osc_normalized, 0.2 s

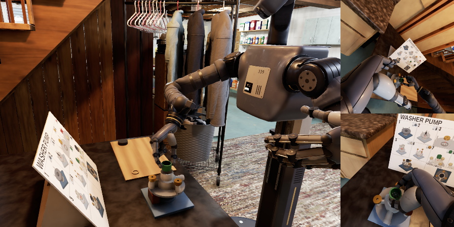R 504 97 913, -6 51 -86, 99 12 0, 16, tips 14 25 124, 15 68 125, 6 45 62, -10 43 56, -22 42 51. L 353 408 1144, 22 -97 -11, -88 -25 41, 96, tips 15 12 123, 21 -106 124, 4 -106 125, -13 -107 122, -28 -104 102. Base. Camera 696 717 1281, -29 -91 -29, -95 30 3

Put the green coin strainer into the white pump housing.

[-0.008, 0.005, -0.019, 0.000, 0.000, 0.000, 0.99, 0.000, 0.000, 0.000, 0.000, 0.000, 0.000, 0.000, 0.000, 0.000, 0.000, 0.000, 0.000, 0.000, 0.000, 0.000, 0.000, 0.000, 0.000, 0.000, 0.000, 0.000, -1.00, 0.000, 0.000, 0.000, 0.000, 0.000, 0.000, 0.000, 0.000, 0.000, 0.000, 0.000, 0.000, 0.000, 0.000, 0.000, 0.000, 0.000, 0.000]
